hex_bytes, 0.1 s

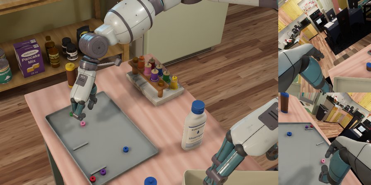R -179 957 917, 1 100 0, -45 0 -89, 16, tips 24 33 133, 26 83 135, 9 54 93. L 203 556 396, 0 100 0, 88 0 47, 119, tips 22 14 152, 30 -130 154, 6 -130 154. Base. Camera 1886, 1 68 73, 100 -2 0

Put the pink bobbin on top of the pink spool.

7EC82E856800800800DD9800800800800800800800800800800800800800800800000800800800800800800800800800800800800
